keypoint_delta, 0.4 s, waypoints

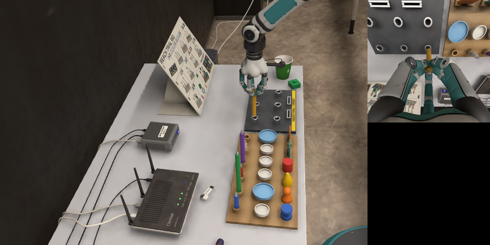R 176 922 1366, -1 100 -1, -91 -1 -42, 11, tips 0 -13 146, 13 -4 146, 8 11 146, -8 11 146, -13 -4 146. Base. Camera 1087, -6 61 79, 99 10 0

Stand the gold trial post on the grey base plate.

R501506501491500496510500505t500509495i489504493m492490493r508490493l511504494 B500500500
